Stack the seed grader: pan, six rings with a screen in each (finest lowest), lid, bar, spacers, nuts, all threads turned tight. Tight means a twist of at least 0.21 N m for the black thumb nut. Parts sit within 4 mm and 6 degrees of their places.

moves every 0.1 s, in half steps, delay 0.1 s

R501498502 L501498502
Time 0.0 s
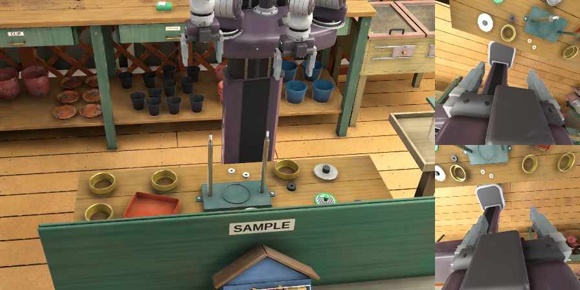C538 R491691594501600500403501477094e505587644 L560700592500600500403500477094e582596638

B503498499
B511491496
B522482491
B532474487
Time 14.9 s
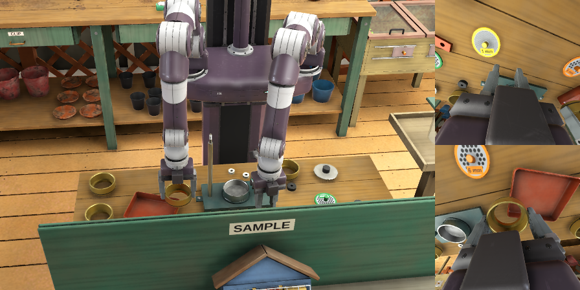C538 R476775531500600501400500491083e476649546 L545775523500600501404500474036e552653549

R570496415499502498500 L609492514499514498500
R577496430499506498500 L607492533499520498500
R588496457497510499500 L586492536500518500500
R599496488497512499500 L560494529500514500500
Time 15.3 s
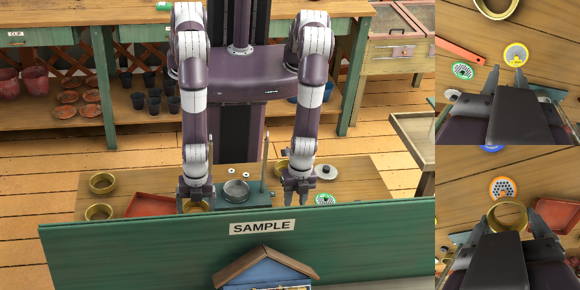C538 R492775516500600501400500495083e488653543 L565774527499600500401499485036e567649548

R596498525499508498500 L531496518
R590498554
R578496580499498498500 L503498505
R568494594499492498500
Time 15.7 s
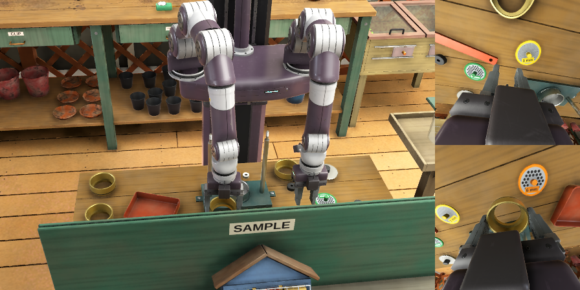C538 R511775525500600500400500498083e502651548 L570774529500600500401500488036e570649549

R554496603502490499500 L499498503
R543496608502490499500
R524498600502490499500
R506500586502492499500
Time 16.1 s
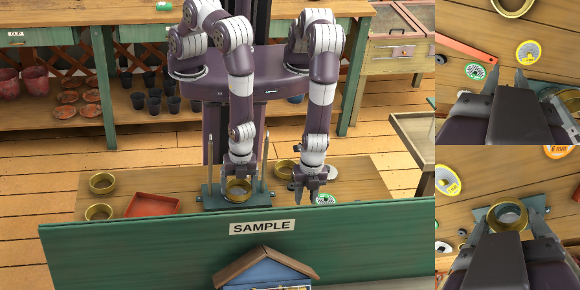C538 R520774546500600500400500491083e512647557 L570774530500600500401500488036e570649549

R497500557
R495498527500498500500
hold
hold
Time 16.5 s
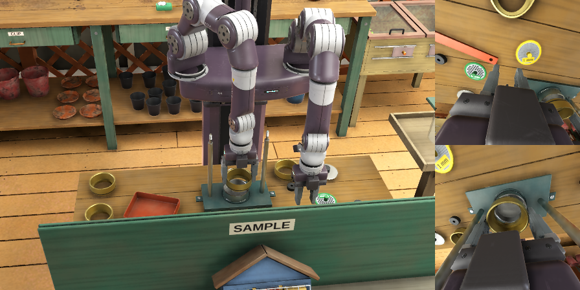C538 R520774553500600500401500489083e514647561 L570774530500600500401500488036e570649549

R499498503
hold
hold
hold
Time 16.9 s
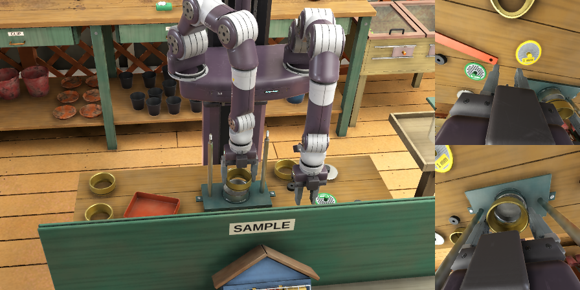C538 R520774554500600500401500489083e514647561 L570774530500600500401500488036e570649549

R498498501
R496500502
hold
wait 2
R495506503e488510508 Le499500498
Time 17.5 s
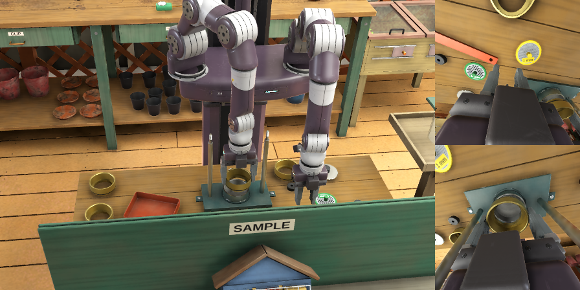C538 R519774554500600500401500489083e514647561 L570774530500600500401500488036e570649549

R491514504e485518510 Le498500496
R492520506
R495522504 L498498501
R499520503
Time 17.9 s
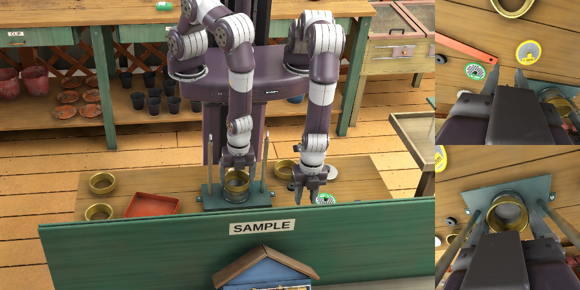C538 R518778554500600500401500489083e512652562 L569774530500600500401500488036e570649548

R501512502
R501506502
hold
hold
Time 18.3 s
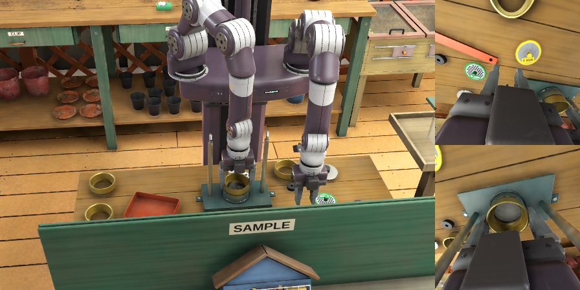C538 R518780554500600500401500489083e513653561 L569774530500600500401500488036e570649548

hold
R499504503500500500511
hold
hold
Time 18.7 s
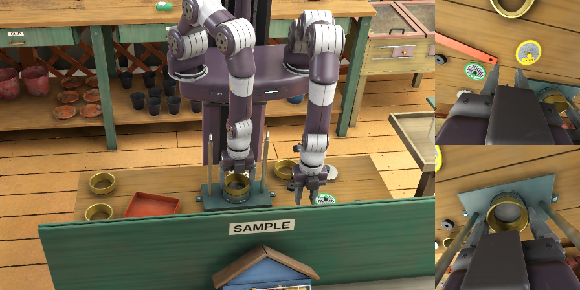C538 R518780554500600500401500489094e513653562 L569774529500600500401500488036e570649548

hold
R499488503 L496498500
R499472503 L487502495
R499448498500498500500e491452504 L471506485e492504497
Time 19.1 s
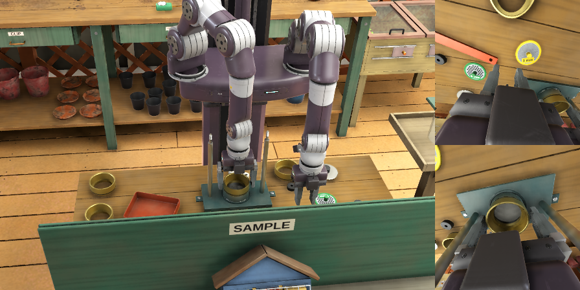C538 R518779554500600500401500489094e512651562 L569774529500600500401500488036e569649548

R498420492500496500500e489426505 L455512475e468522498
R497408479500492500500e480418510 L450518471e462530494
R497418461500486500500e472432507 L455522475e480518496
R484430448500482500500 L467520483
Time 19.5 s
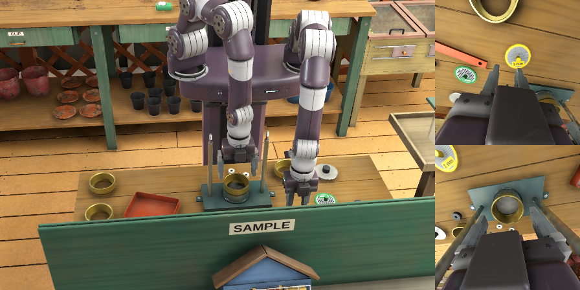C538 R518763551501600500401501484094e508636564 L560777524500600501401500488036e562654547

R463444447501484502500 L482514491
R438452450501488502500 L492506497
R416462460
R400476468
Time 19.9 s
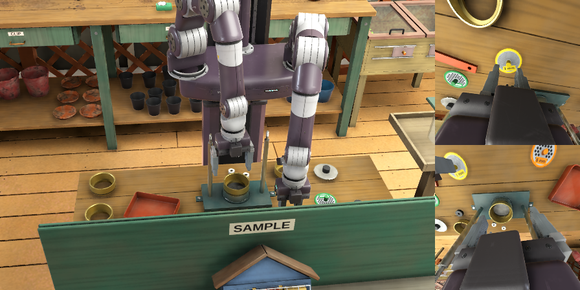C538 R509752540501600500403501474094e496628563 L557780522500600501401500488036e561657546

R393490472
R391506477499498503500
R390520480
R393530485501496502500
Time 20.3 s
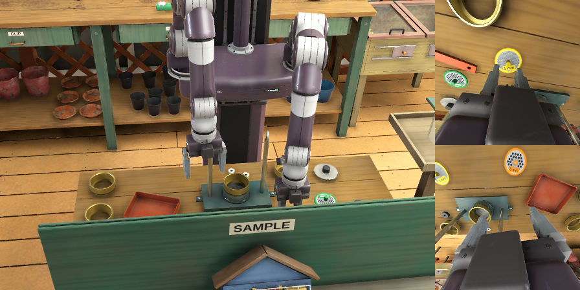C538 R488751534501600500404501473094e482629559 L557780522500600500401500488036e561657546

R394534487499494503500
R395536490499494503500
R396536492499492503500
R395538493499492503500
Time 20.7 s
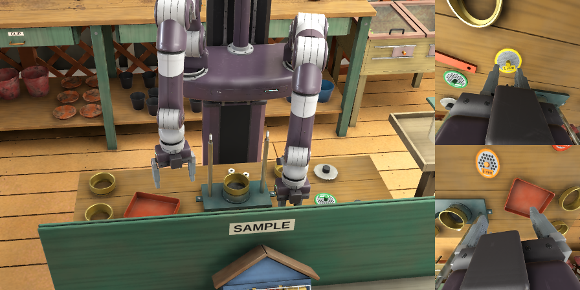C538 R466759530501600501405502469094e467636554 L557780522500600500401500488036e561657546

R395538495499492503500
R397538494499492503500
R397540494499492503500
R398540496499492503500
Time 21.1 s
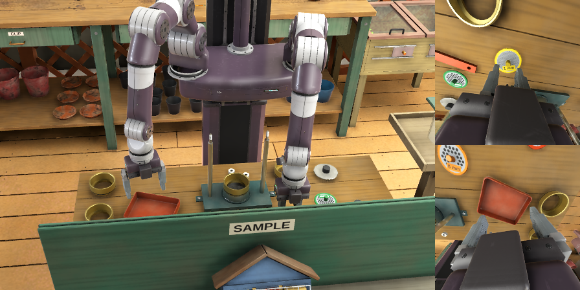C538 R444767528501600500407502464094e452645552 L557780522500600500401500488036e561657546

R398538496499492503500
R397538494499492503500
R397538494499492503500
R414534497501494502500
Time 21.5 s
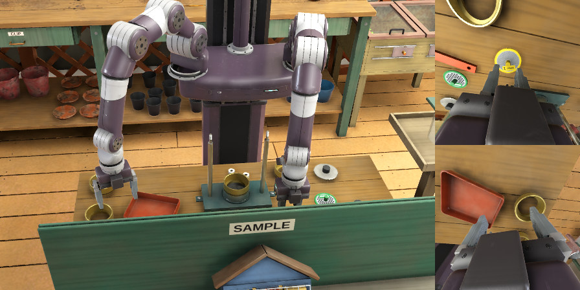C538 R423775526502600500409502458094e438657553 L557780522500600500401500488036e561657546

R440524500501496502500
R465514501499496503500
R485504501
hold
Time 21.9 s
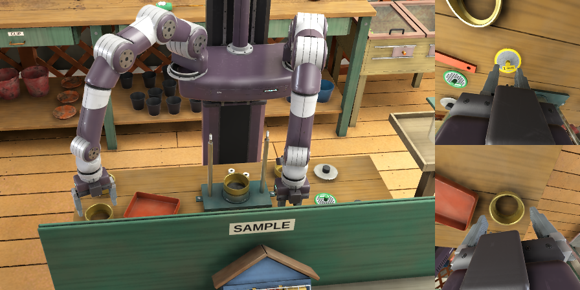C538 R412780526501600500411501455094e433662554 L557780522500600500401500488036e561657546

hold
hold
hold
hold
R504496500 L503500501
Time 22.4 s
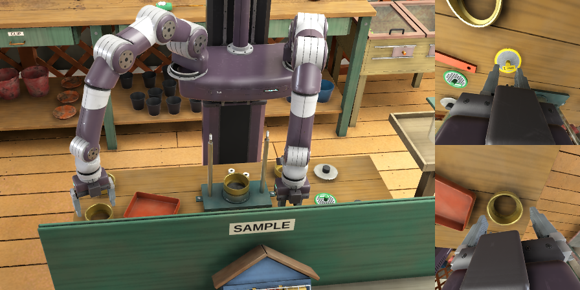C538 R411780526501600500411501455094e433662554 L557780522500600500401500488036e561657546

hold
hold
R502498504
L502498504
L502500504
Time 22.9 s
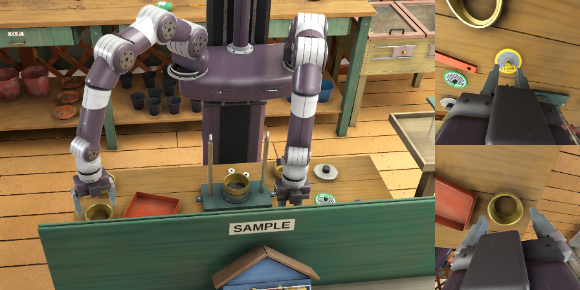C538 R412780525501600500411501455094e433662554 L557780522500600500401500488036e561657546

L499510503
L497524504
L499536503
L500540500
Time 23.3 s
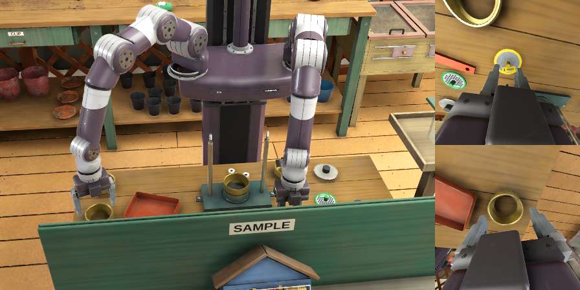C538 R412780525501600500411501455094e433662554 L556784522500600501401500488036e560661545

L501534502
L502524504
hold
L501502502
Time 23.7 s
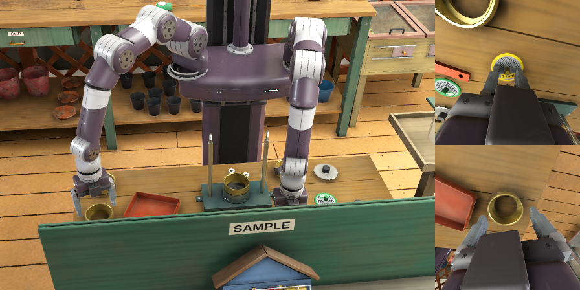C538 R412780525501600500411501455094e433662554 L556790522500600501401500488036e560667544

hold
hold
L503498501500500500470
hold
hold
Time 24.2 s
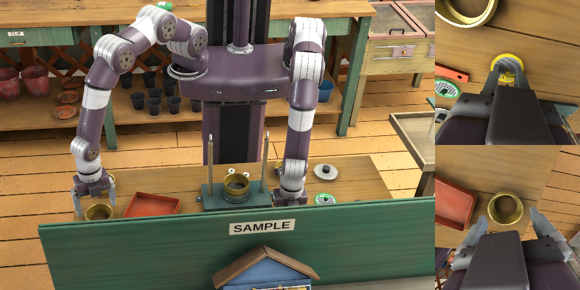C538 R412780525501600500411501455094e433662554 L556791522500600501401500488015e560667544

hold
L501496502
L501480502
L499462503
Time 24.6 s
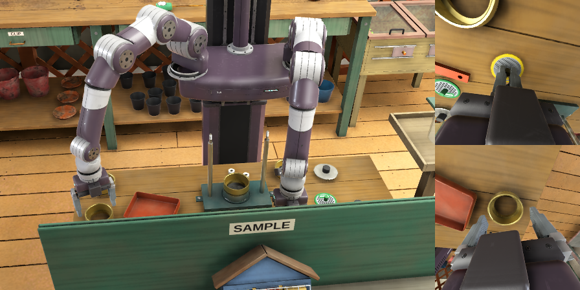C538 R412780525501600500411501455094e433662554 L556789522500600500401500488012e560665545

L490444503500498500500
L476434501500494500500
L447438501500490500500
L422448509500486500500
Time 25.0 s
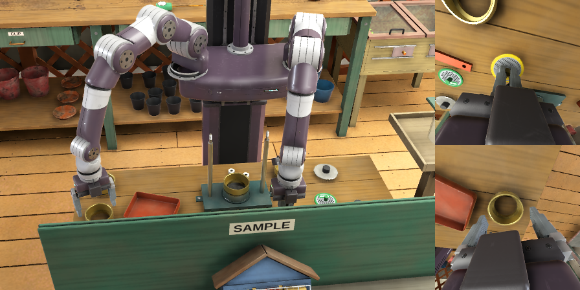C538 R412780525501600500411501455094e433662554 L550777522500600500401500484012e556655548

L409462528500490500500
L408470549501496502500
L414478566501502502500
L422482578501506502500
